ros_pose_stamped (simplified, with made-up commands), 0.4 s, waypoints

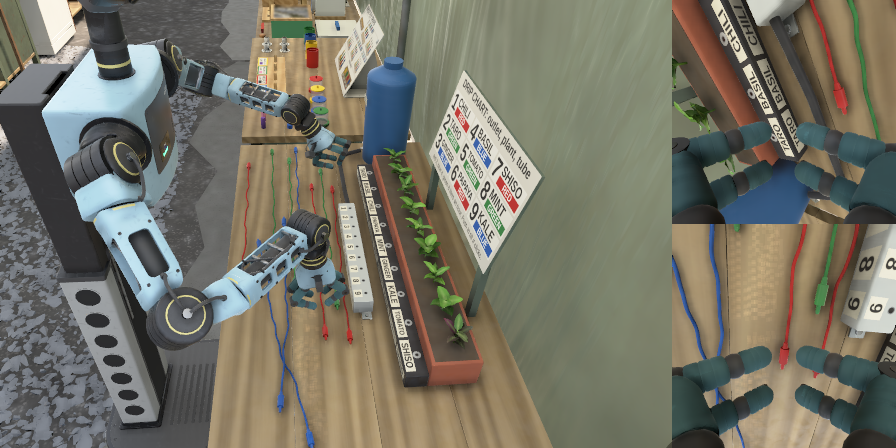R 438 -205 73, 11 0 -99, 98 13 11, 17, tips 19 -16 109, 19 17 109, -19 17 109, -19 -17 109. L 535 323 104, 60 -7 -80, -71 40 -57, 17, tips 19 16 109, 19 -17 109, -19 -17 109, -19 17 109. Base. Camera 376 -958 926, 9 77 -63, 100 -9 3
right_pose: {position: {x: 0.4380, y: -0.2049, z: 0.0732}, orientation: {x: 0.657, y: 0.752, z: 0.036, w: 0.044}}
right_gripper: {position: 0.0169}
right_thumb: {thumb_x: 0.0186, thumb_y: -0.0164, thumb_z: 0.1091}
right_index: {index_x: 0.0186, index_y: 0.0167, index_z: 0.1092}
right_middle: {middle_x: -0.0186, middle_y: 0.0167, middle_z: 0.1092}
right_ring: {ring_x: -0.0186, ring_y: -0.0167, ring_z: 0.1092}
left_pose: {position: {x: 0.5346, y: 0.3227, z: 0.1042}, orientation: {x: -0.508, y: 0.801, z: -0.202, w: 0.245}}
left_gripper: {position: 0.0170}
left_thumb: {thumb_x: 0.0186, thumb_y: 0.0165, thumb_z: 0.1090}
left_index: {index_x: 0.0186, index_y: -0.0168, index_z: 0.1091}
left_middle: {middle_x: -0.0186, middle_y: -0.0168, middle_z: 0.1091}
left_ring: {ring_x: -0.0186, ring_y: 0.0168, ring_z: 0.1091}
base: {forward: 0.0000, left: 0.0000, turn_left: 0.000}

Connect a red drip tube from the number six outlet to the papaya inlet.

right_pose: {position: {x: 0.4408, y: -0.2029, z: 0.0535}, orientation: {x: 0.684, y: 0.728, z: 0.039, w: 0.033}}
right_gripper: {position: 0.0172}
right_thumb: {thumb_x: 0.0186, thumb_y: -0.0165, thumb_z: 0.1095}
right_index: {index_x: 0.0186, index_y: 0.0169, index_z: 0.1094}
right_middle: {middle_x: -0.0186, middle_y: 0.0169, middle_z: 0.1094}
right_ring: {ring_x: -0.0186, ring_y: -0.0169, ring_z: 0.1094}
left_pose: {position: {x: 0.4630, y: 0.3240, z: 0.0527}, orientation: {x: -0.669, y: 0.740, z: -0.051, w: 0.046}}
left_gripper: {position: 0.0168}
left_thumb: {thumb_x: 0.0186, thumb_y: 0.0159, thumb_z: 0.1084}
left_index: {index_x: 0.0186, index_y: -0.0167, index_z: 0.1092}
left_middle: {middle_x: -0.0186, middle_y: -0.0167, middle_z: 0.1092}
base: {forward: -0.0001, left: 0.0001, turn_left: 0.000}
